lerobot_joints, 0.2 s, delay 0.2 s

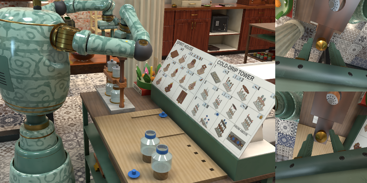R joints 81 53 -54 119 148 -134 -157, 405 -217 1097, -1 18 -98, 100 4 -1, 41. L joints 108 11 -92 70 138 -115 166, 540 41 1097, 0 0 -100, -93 36 0, 41. Torso joints 342. Base. Camera -728 -1352 1520, 69 62 -37, 68 -74 2
{"right_j1.pos": 80.8, "right_j2.pos": 52.7, "right_j3.pos": -54.2, "right_j4.pos": 119.1, "right_j5.pos": 147.8, "right_j6.pos": -134.2, "right_j7.pos": -156.6, "right_grip.pos": 37, "left_j1.pos": 107.7, "left_j2.pos": 11.3, "left_j3.pos": -91.7, "left_j4.pos": 70.4, "left_j5.pos": 138.1, "left_j6.pos": -114.9, "left_j7.pos": 166.2, "left_grip.pos": 37, "t1.pos": 341.8, "forward.pos": 0.0, "left.pos": 0.0, "turn_left.pos": 0.0}

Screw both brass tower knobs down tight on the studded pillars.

{"right_j1.pos": 88.3, "right_j2.pos": 50.1, "right_j3.pos": -63.1, "right_j4.pos": 119.5, "right_j5.pos": 149.6, "right_j6.pos": -139.5, "right_j7.pos": -149.3, "right_grip.pos": 37, "left_j1.pos": 107.7, "left_j2.pos": 11.1, "left_j3.pos": -91.7, "left_j4.pos": 70.3, "left_j5.pos": 138.1, "left_j6.pos": -114.8, "left_j7.pos": 166.3, "left_grip.pos": 37, "t1.pos": 341.8, "forward.pos": -0.1, "left.pos": -0.2, "turn_left.pos": 0.0}
